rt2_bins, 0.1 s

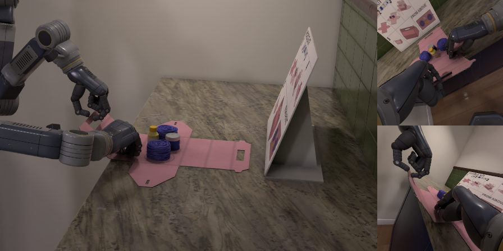R 545 34 927, -5 66 -75, 24 74 63, 0, tips 14 45 123, 22 51 126, 4 50 126, -13 49 122, -28 49 109. L 429 82 973, -4 -10 -99, -97 -23 6, 0, tips 17 -39 102, 17 -61 111, 6 -45 63, -11 -43 56, -22 -42 51. Base. Camera 1147 -1250 1470, -30 90 -32, 94 33 4

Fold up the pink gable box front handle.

0 128 128 128 128 128 128 254 128 129 128 128 131 129 128 130 128 128 128 128 129 131 128 135 129 132 122 125 128 254 128 128 128 128 128 128 128 128 128 128 128 128 128 128 128 128 128 128
